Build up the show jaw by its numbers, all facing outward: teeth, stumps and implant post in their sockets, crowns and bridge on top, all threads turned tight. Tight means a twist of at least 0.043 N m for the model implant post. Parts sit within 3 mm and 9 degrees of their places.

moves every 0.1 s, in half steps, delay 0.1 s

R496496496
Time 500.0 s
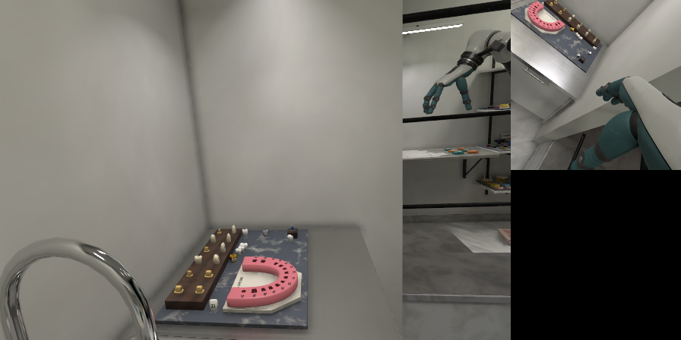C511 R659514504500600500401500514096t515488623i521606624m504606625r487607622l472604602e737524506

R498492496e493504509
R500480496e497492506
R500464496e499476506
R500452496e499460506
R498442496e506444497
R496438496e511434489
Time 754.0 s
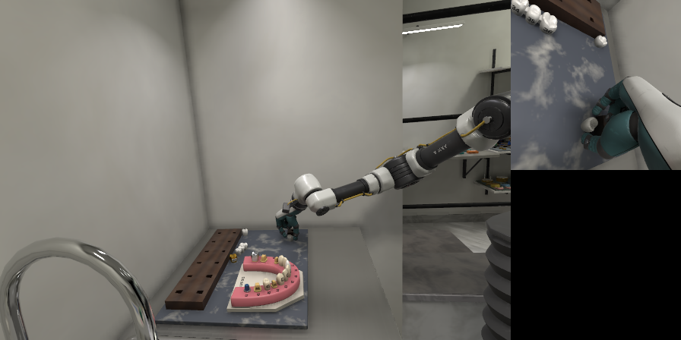C511 R521614508512599512428500569016t515525625i515569626m506544574r490540566l478539560e615560489

Rt500505500i500495500
Rt500504500i500495500
Rt500504500i501494500
Rt500504499i500495499
Rt501510497i502490497m500500497r500500497l501500498
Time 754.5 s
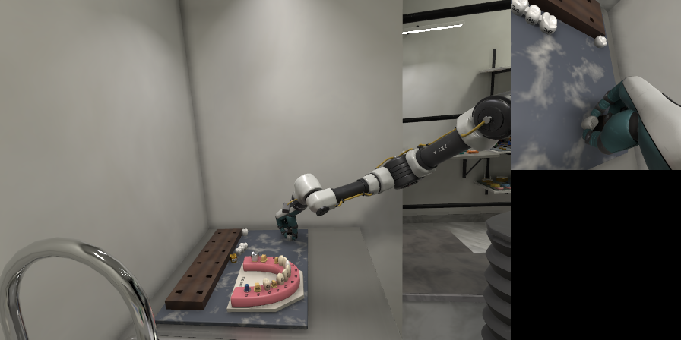C511 R521614508512599512428500569009t515530625i515564626m506544574r490540566l478539560e615560489

Rt501515495i502485495
Rt501516495i502485495m500500497r500500497l501500497
R498492496500496500500t501517495i502484495m500500497r500500497l501500497
R489482493500488500500t501516495m500500497r500500497
R477478488500480500500m500500497r500500497l500500498
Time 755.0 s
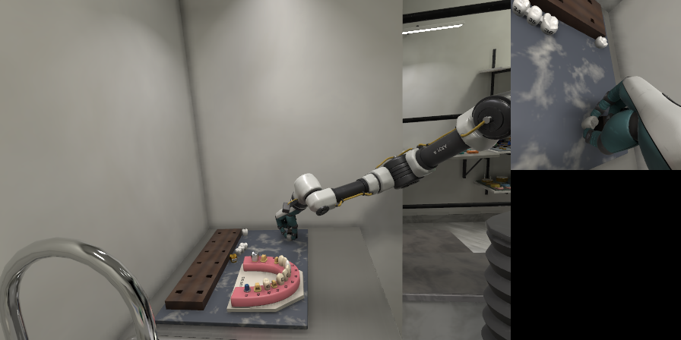C511 R521613508512599512427500568007t515531624i515563626m506544570r490540562l479539556e615560489

R466486484500474502500m500500497r500500497l500500498
R468502483500474502500
R477512488502478500500m500500497r500501497l500501498
R489512491500486500500
Rm500500497l500501498
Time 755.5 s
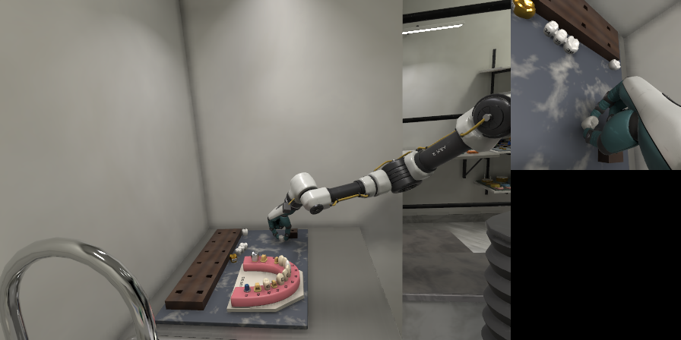C511 R514613505509598515414500552007t515532624i515563626m506544566r490541558l479540553e612562486

R502498498
Rm500501498r499501499l500501499
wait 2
Rm500500499r500501499l500501499
hold
R500498498
hold
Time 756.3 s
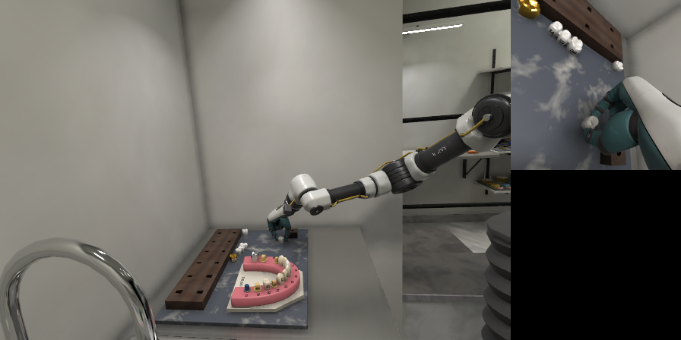C511 R514614505509599515414500551007t515532624i515563626m506545563r490542556l478542551e612562486

hold
hold
Rt500508498i501492498
Rt500501500i500499500
Rt500498500i500502500
Rt500496500i500504500
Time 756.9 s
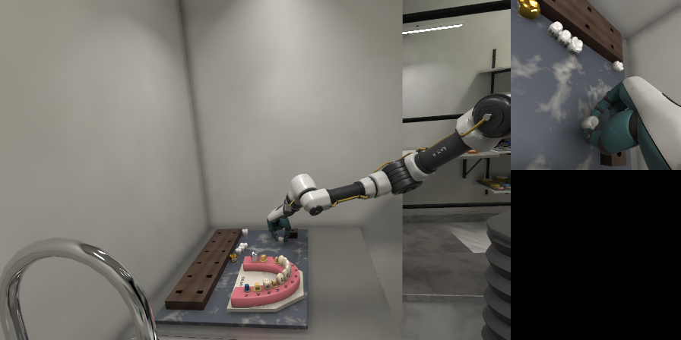C511 R513614505508599515414500551009t515530625i515564626m506545562r490542556l478542551e612563486

Rt500493499i500507499m500500502r500499502l500499501
Rt500494500m500497504r500497503l501497503
Rt500497500i500503500m500499509r500498506l501498506
Rm500499509r500499504l501499504
R502488498500504500500i500499500r500500503l500500502
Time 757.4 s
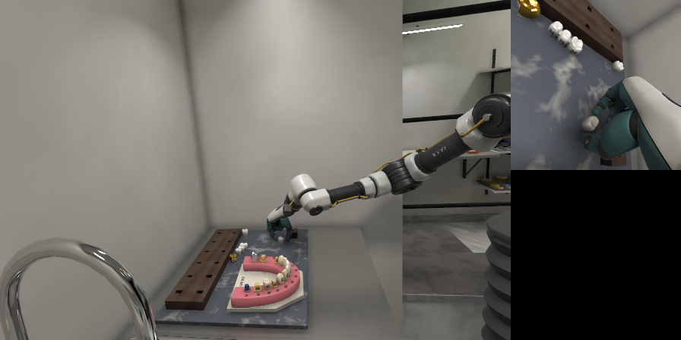C511 R513614505509599515414500551018t515524624i515571625m507543569r490540560l478540555e612563486

R502474498500510500500m500500502r500500502l500500502
R500466498500520500500t500496500i500503500m500501502r500500502l500500503
R500472498502530500500r500500502l500500502
R500480498502538500500r500500502l500500502
R500482498500540500500r500500502l501500501
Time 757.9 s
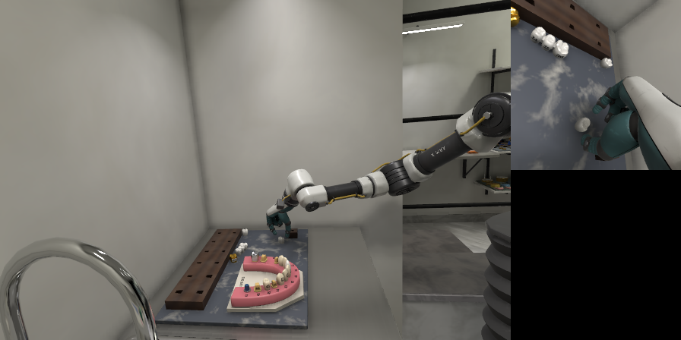C511 R513609505511599513423500564022t515521624i515573626m507544574r490540564l478540558e610563484

R502486500500532500500r500500502
hold
hold
R502496498l500499501
R502496498500500500500
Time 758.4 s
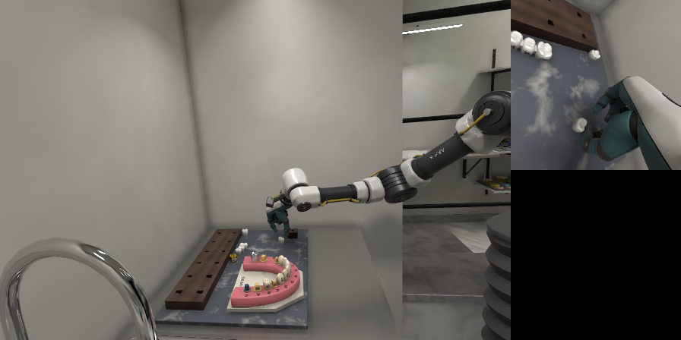C511 R513607505513599511436500577023t515520624i515573626m507544574r490540566l479540559e605567478

Rt500501500i500499500
R500506498500502500500t500505499i500494499m500500499l500500499
R498518500500504500500t500503500i500497500m499500500l500501500
R498524500t500505499i500494499m500500499l500500499
R500520498500502500500t500499500i500501500m500500501l501500500
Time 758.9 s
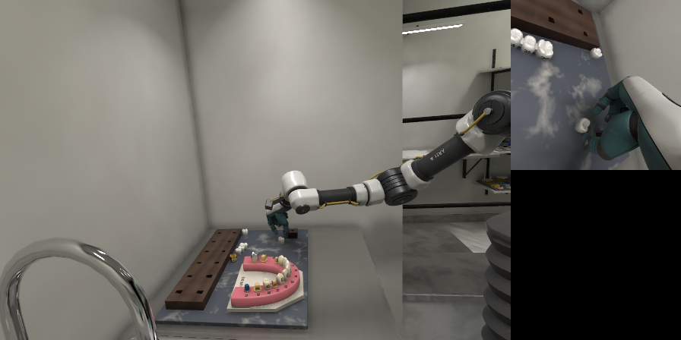C511 R513610505513599511438500578018t515524624i515570625m506544574r490540566l479539560e604568476

R502516498t500499500
R502510498
hold
R502498498
hold
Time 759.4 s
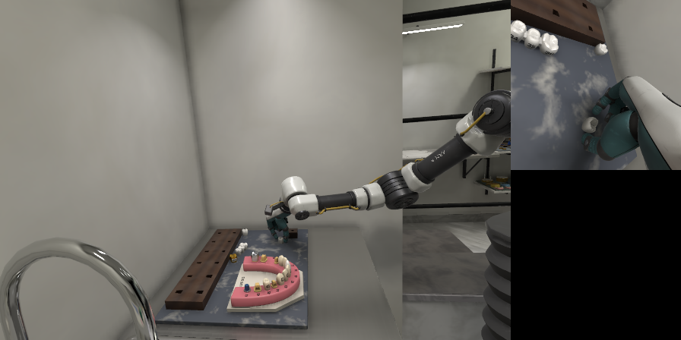C511 R513614505513599510438500578019t515523624i515570625m506544575r490540566l479539559e603570474

Rt500504500i500496500
hold
Ri500496500
Rt500503500i500496500
Rt500503500i500496500
Ri500496500
Rt500503500i500496500
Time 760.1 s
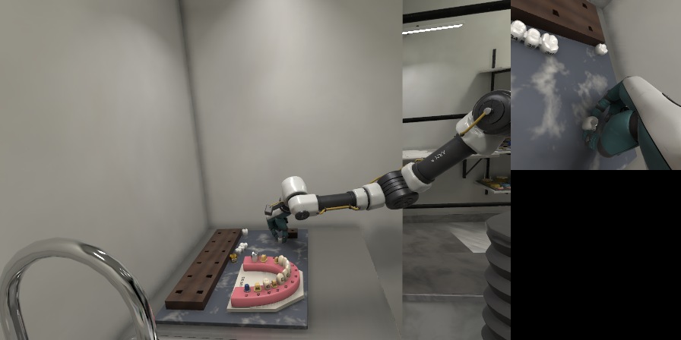C511 R513614505513599510438500578010t515529624i515564625m506544575r490540566l479539559e603570474

Rt500499500i500499500
Rt500505499i500495498m500500499r500500499
Rt501510497i501490496m500500497r500500497l500500498
Rt501515496i502486496l500500497
Ri502488496m500500497r500500497
Rm500500497r500500497l501500497
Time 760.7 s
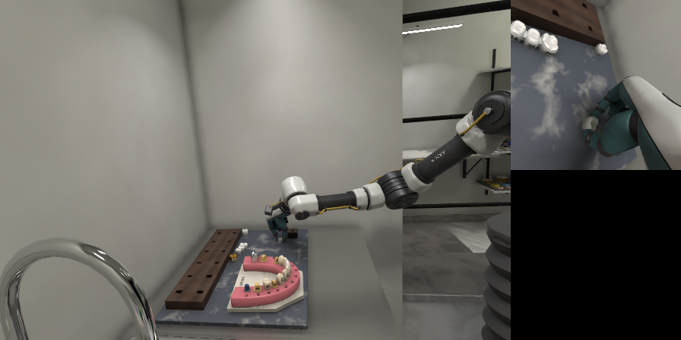C511 R513614505513599511438500578008t515530624i515561625m507544572r490540564l479539558e603570474

Ri502487496m500500497r500500497
Rm500500497r500500497l501501498
Rt502514496i502488496m500500497r500500497l500500498
hold
R502494498500498500500m500500497r500501498l500500498
R502478498500490500500
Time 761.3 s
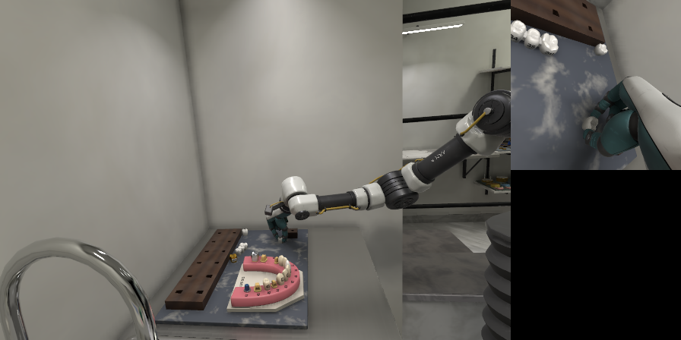C511 R513614505513599510438500578008t515530624i516561625m507544567r490540559l479539554e603570474

R500460496500478498500t501514496m500500497r500501498
R499450492502468496500
R499448488502464496500m500501498r499501499l500501499
R498448482500462496500
R497450474500462496500
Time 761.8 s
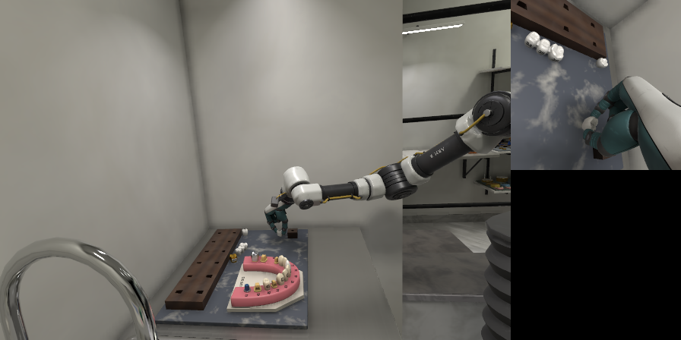C511 R512604504513598514421501562008t515530624i516561625m507545563r490541557l479540552e607561484

R496456464500462496500r500502499l500501499
R493464456500460496500
R493472451502460496500
R492478447502462498500
R492486443502462498500
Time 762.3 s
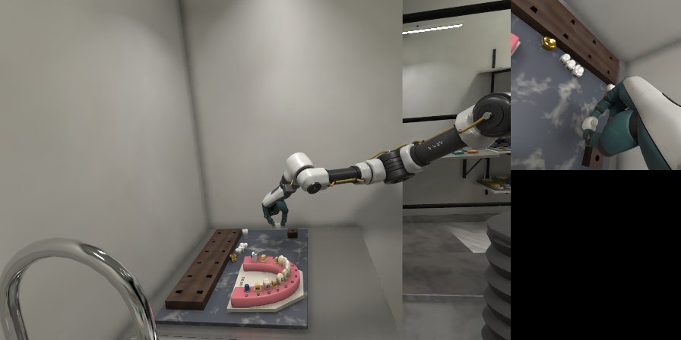C511 R510595494511597520405504531008t515530624i516561625m507545563r490543556l478541551e609555489

R492492443500460498500
R492496445500460498500
R494496446502462498500
R494496446502462498500
R494496444500460498500
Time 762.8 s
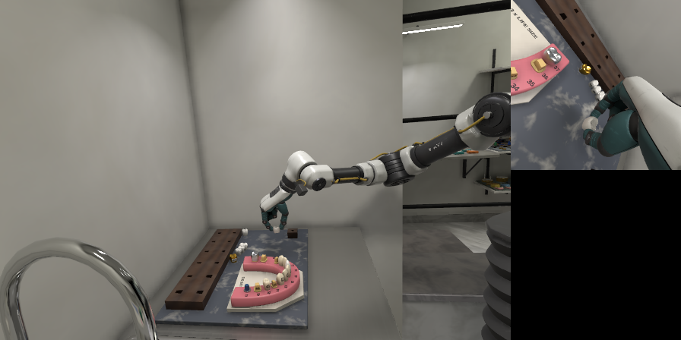C511 R508594482506597523400506500008t515530624i516561625m507545563r490543556l478541551e608557488

R494496448500460500500
R495498450500462500500
R497498450500462500500
R497496450500462500500
R497496452500462500500
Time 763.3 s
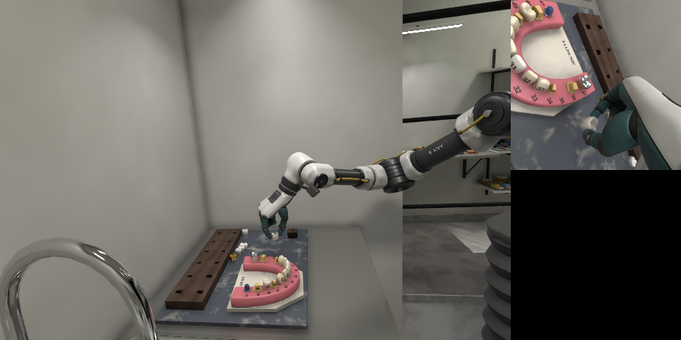C511 R506594468498597525406507465008t515530624i516561625m507545563r490543556l478541551e606561484

R497496452500460500500
R497496454500460500500
R497496454498460500500
R497496456498462500500
R497496458498462500500
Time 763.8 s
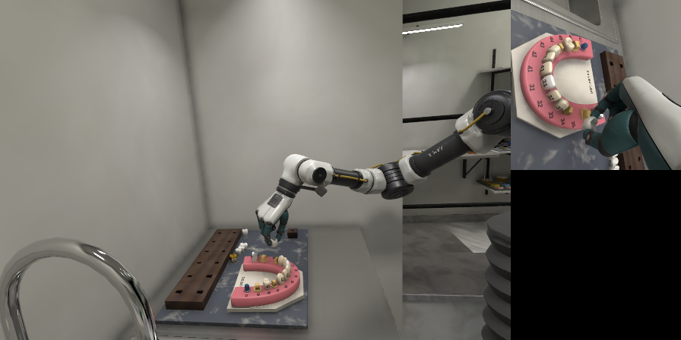C511 R505594457490597522424507435008t515530624i516561625m507545563r490543556l478541551e602564479

R497496458498460500500
R497496458498462500500
R500496460498462500500
R500496460498462500500
R500496462498460498500
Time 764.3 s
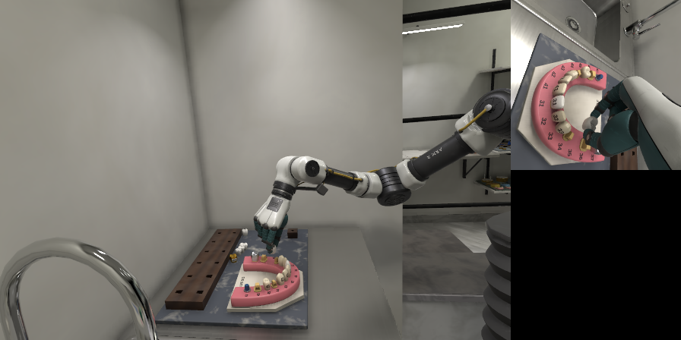C511 R504594445482597515454506411008t515530624i516561625m507545563r490543556l478541551e596567471

R498496462496460498500
R498496462496460498500
R500496464498462498500
R500496462498462498500
R500496464498460498500
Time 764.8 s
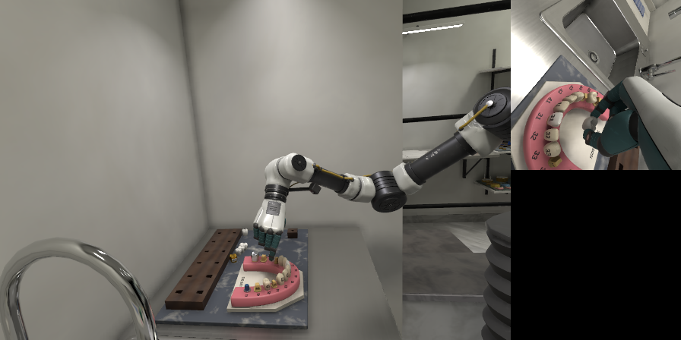C511 R503594436480598507484503401008t515530624i516561625m507545563r490543556l478541551e589567463

R500496464498460496500
R500496464498462496500
R498498464498462496500
R500500466498462498500
R501506470498466498500
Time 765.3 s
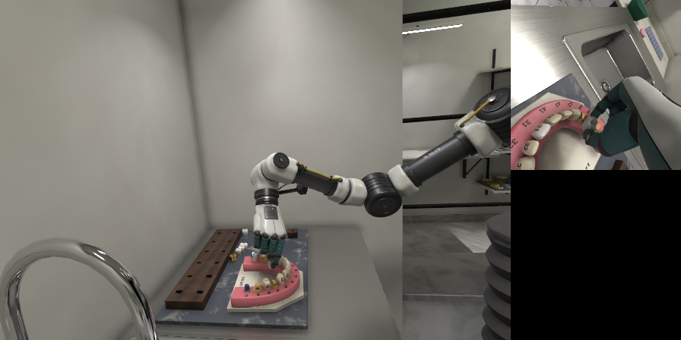C511 R502594427482598498519501402008t515530624i516561625m507545563r490543556l478541551e579564450

R502514478500472498500
R500510486500484498500
hold
R504496500
hold
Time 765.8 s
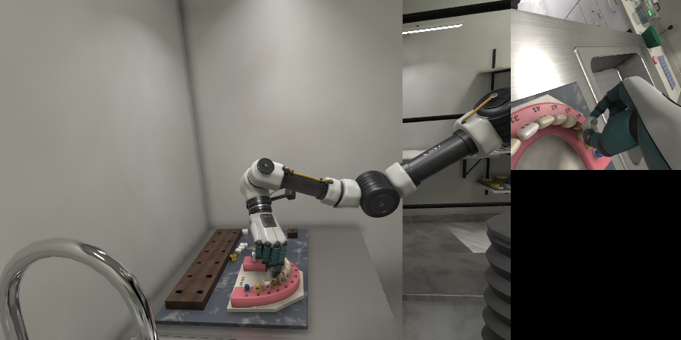C511 R502597422485599493538499408008t515530624i516561625m507545563r490543556l478541551e574561442

hold
hold
hold
R504498500
R506502501500502502500
R506504501
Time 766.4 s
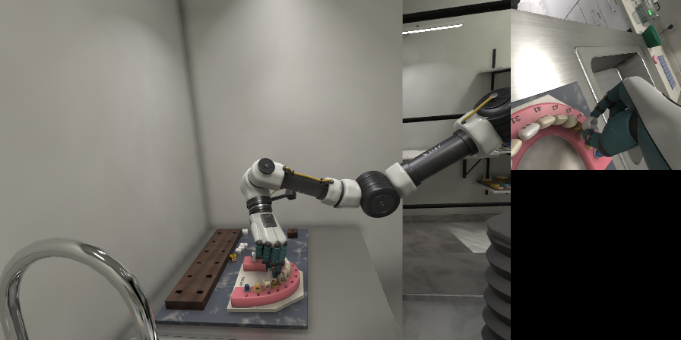C511 R502597422484599493538499407008t515530624i516561625m507545563r490543556l478541551e574561442

R504506500
R502508498
R504508498
R504508498
R504508500t502515496
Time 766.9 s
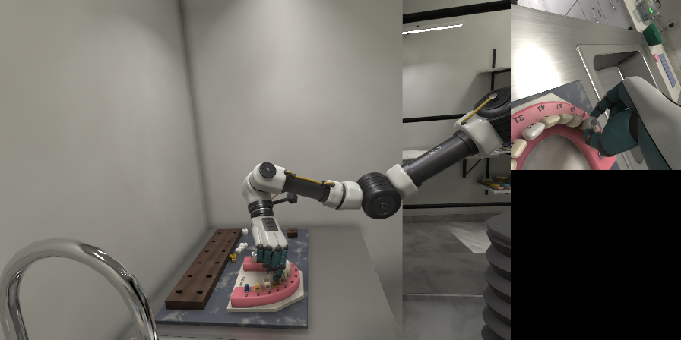C511 R502601422484598493537500407008t515530624i516561625m507545563r490543556l478541551e575563442

R504508500
R504508500
R502508498
R502506498
R502502498
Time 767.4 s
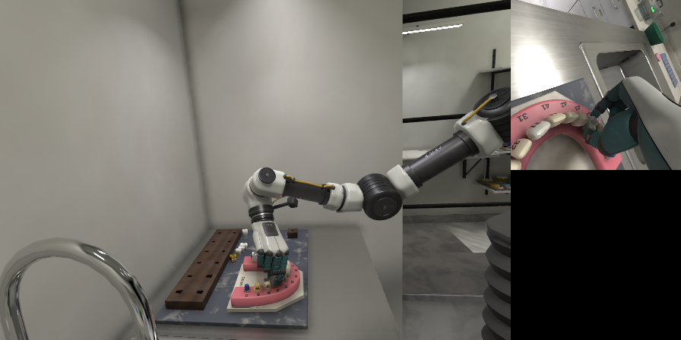C511 R502603422484598493537500407008t515531624i516562625m507545563r490543556l478541551e576563442

hold
R504496500
hold
hold
hold
hold
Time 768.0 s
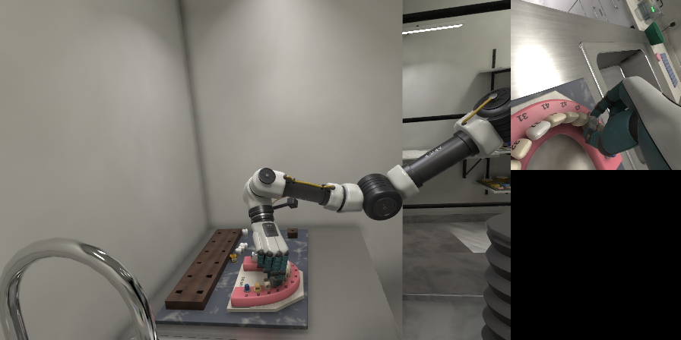C511 R502603422484598493537500407008t515531624i516562625m507545563r490543556l478541551e576563442

hold
Rt501508498i501492498
Rt500501500i500499500
Rt500498500i500502500
Rt500496500i500504500
Rt500496500i500504500
Ri500503500
Rt500498500i500502500m500499504r500499502l501498502
Rt500498500i500502500m500498507r500498506l500498505
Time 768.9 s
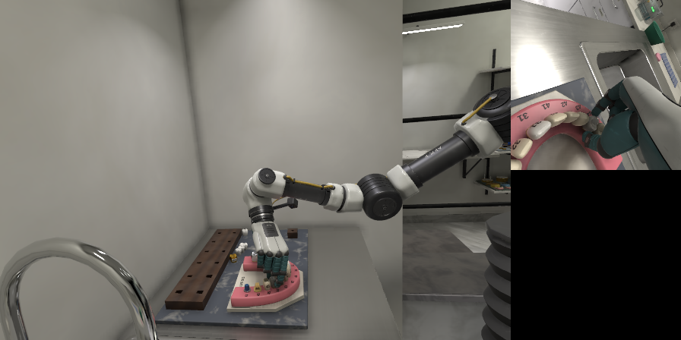C511 R502604422484598493537500407015t515526624i515567625m507545563r490543556l478541551e576563442

R504488498t500492500i500508500m500498507r500499505l500499504
R504470498500504500500m499500506r500499503l500499506
R504456500500512500500m499500505r500498503
R508454501502522498500r500498504l501500504
R517464504502532498500m500500502r500499503l501500502
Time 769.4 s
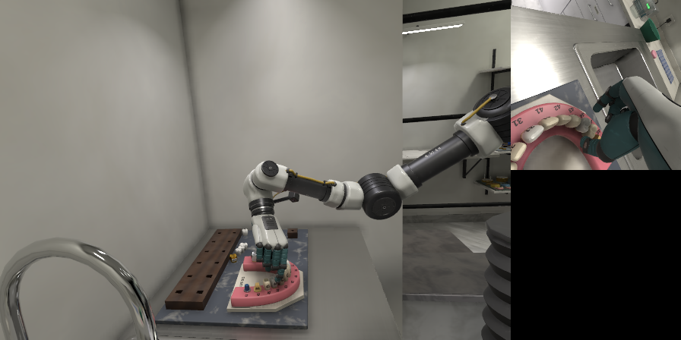C511 R502597422484599495530500405026t515518624i515575625m506543574r490539563l478539558e577564445

R529478507500538498500r500500502
R539490510500538498500r500501501
R541496512500536498500r500501501
R540496512500536498500
R539498510500536498500
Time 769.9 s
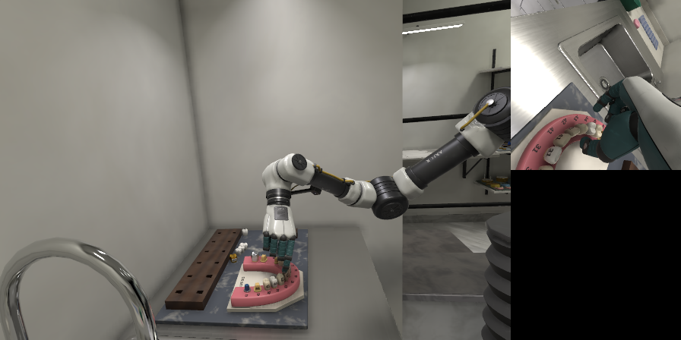C511 R511594425485599501497500400027t515518624i515575625m506543574r490540566l479539560e590570460

R539498510500536498500
R541498512498538498500
R540496512498538498500
R540496512500536498500
R539498510500536498500
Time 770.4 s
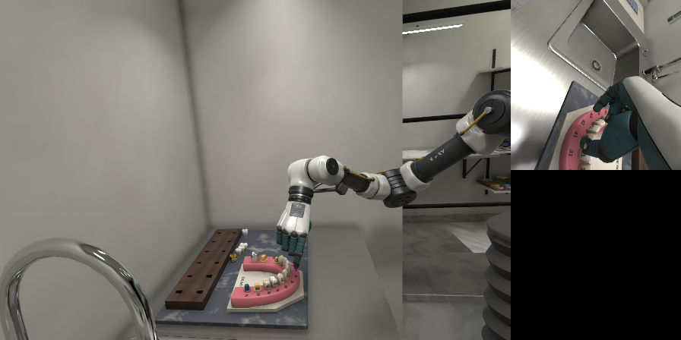C511 R520594429487599504467500406027t515518624i515575625m506543574r490540566l479539560e602569474

R537498510500534498500
R531498507498528500500
R516498502498516500500
hold
hold
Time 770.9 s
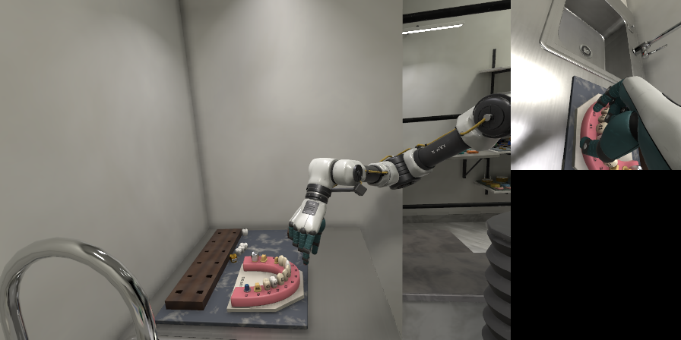C511 R527594431489599506447499415027t515518624i515575625m506543574r490540566l479539560e612559488

hold
hold
hold
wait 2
B500498503
B501491513
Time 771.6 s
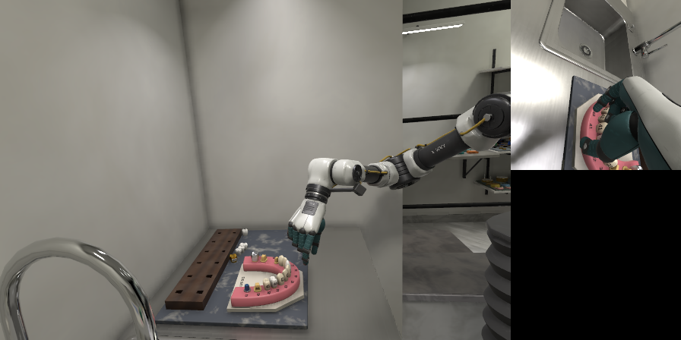C511 R527594431489599506447499415027t515518624i515575625m506543574r490540566l479539560e611559488

B503480529
B504469544
B505462554
B506460557
B505464552
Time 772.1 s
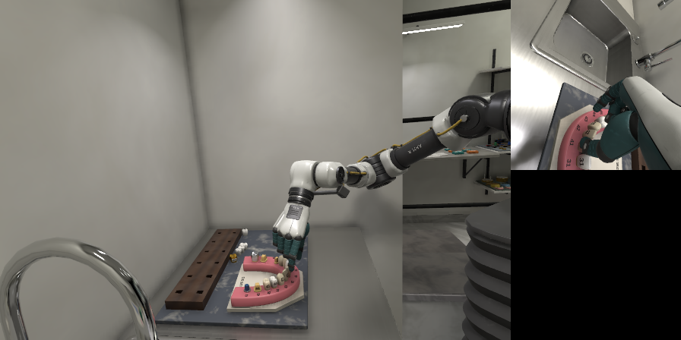C511 R514595424488599505460499409027t515518624i515575625m506543574r490540566l479539560e593559492

B504471543
B503481528
hold
hold
hold
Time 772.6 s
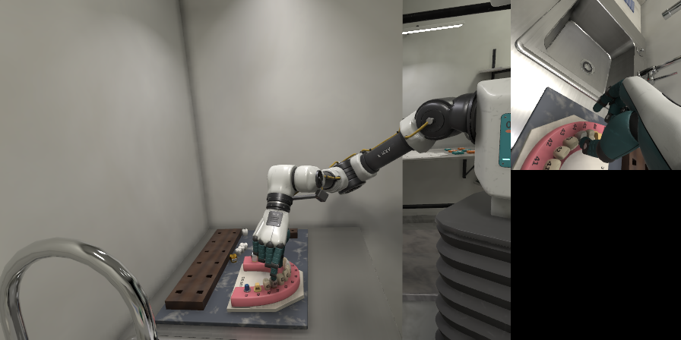C511 R504595418488599503470500405027t515518624i515575625m506543574r490540566l479539560e573560493

R502498500
hold
hold
hold
hold
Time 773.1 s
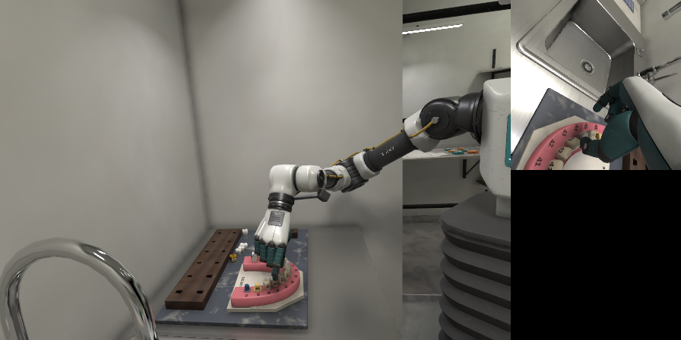C511 R505595418488599503470499405027t515518624i515575625m506543574r490540566l479539560e573560494

hold
R497496508500516500500
R490498521502532500500
R487500528502540498500
R484500524502540498500
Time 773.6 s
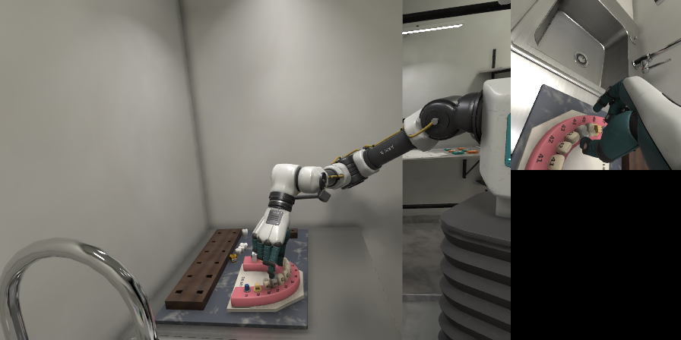C511 R504595421489599506456500410027t515518624i515575625m506543574r490540566l479539560e574557496

R484498522502540500500
R486498520502540500500
R486498520502540500500
R486500520502540498500
R486500522502540498500
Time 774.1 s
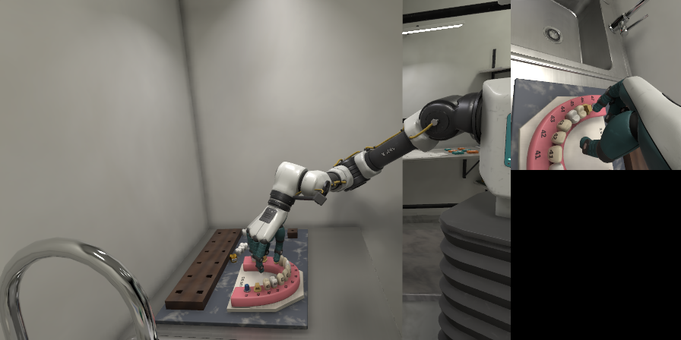C511 R500595427493599510428502431027t515518624i515575625m506543574r490540566l479539560e576559496

R484498524502540498500
R484498524502540500500
R487498526502540498500
R487498528502540498500
R485498530502540498500
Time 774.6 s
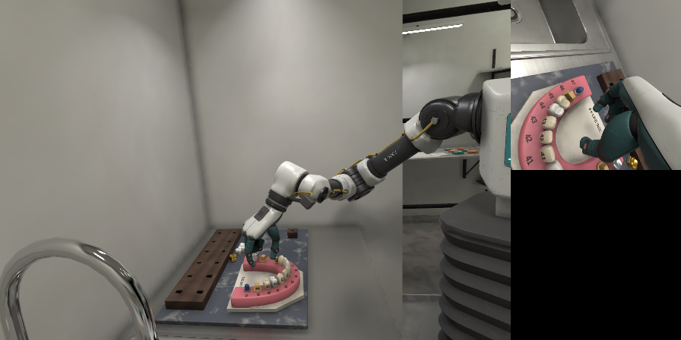C511 R496595434499599512408504461027t515518624i515575625m506543574r490540566l479539560e576566491

R485500532502540500500
R486498534500540500500
R486500536500540498500
R486498538500540498500
R486498542500540500500
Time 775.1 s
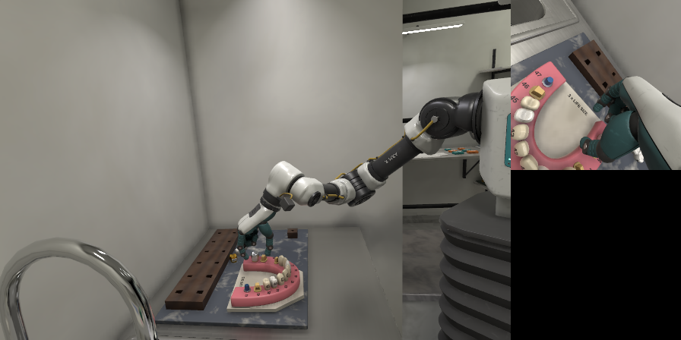C511 R492596443505599511400505497027t515518624i515575625m506543574r490540566l479539560e576569487

R489498545500540500500
R489498549500540500500
R488498552500540500500
R488498556500540500500
R488498558498540500500
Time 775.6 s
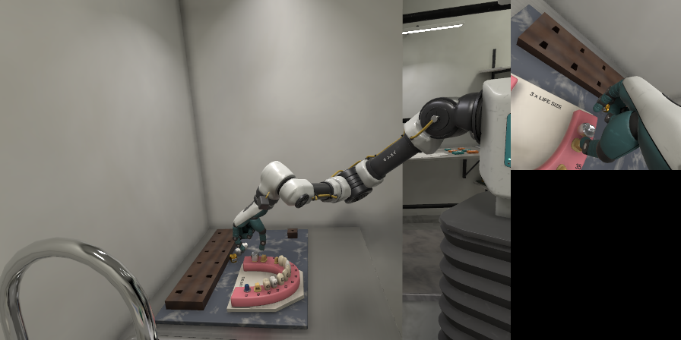C511 R489596456509599508405506532027t515518624i515575625m506543574r490540566l479539560e574567488

R489498564498540500500
R489498568500540502500
R490498574500540502500
R490498578500540502500
R489496582498540502500
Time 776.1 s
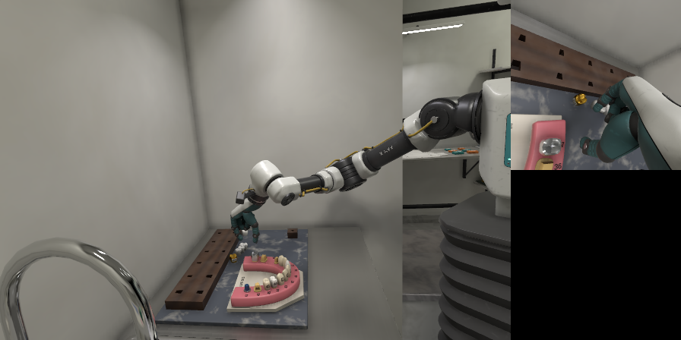C511 R485597476510600502425506566027t515518624i515575625m506543574r490540566l479539560e572556495

R491498585498540504500
R492496593500540504500
R493498597502540504500
R493498601502540504500
R493498605501540506500
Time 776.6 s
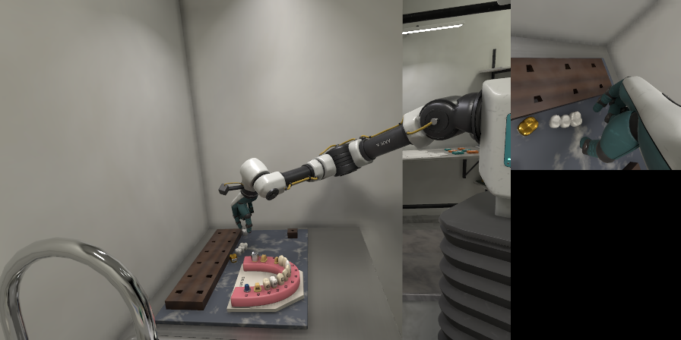C511 R482597498507600499450504587027t515518624i515575625m506543574r490540566l479539560e571548500

R492496610503538506500
R494498611503540506500
R498518597503540506500
R502538578505538506500
R505550546504532504500
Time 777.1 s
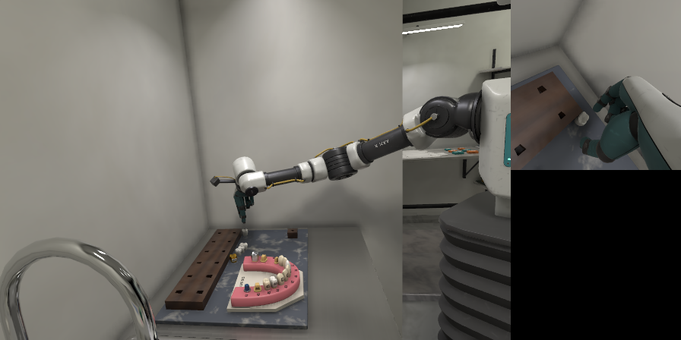C511 R480600525502600498484502599027t515518624i515575625m506543574r490540566l479539560e566549495

R506546519504526502500
R506528501502514502500
hold
hold
hold
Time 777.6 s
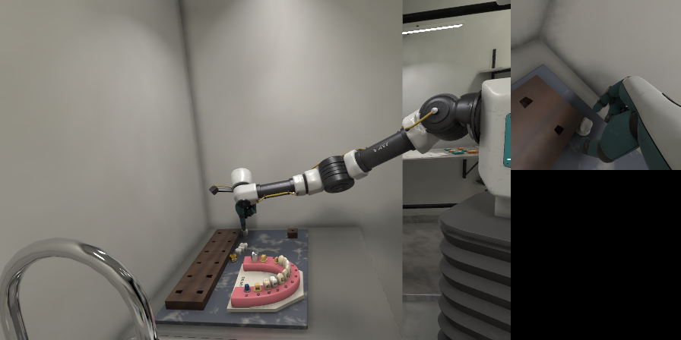C511 R480608530500600500499500600027t515518624i515575625m506543574r490540566l479539560e560556484

hold
hold
R506494497
R508494497
hold
hold
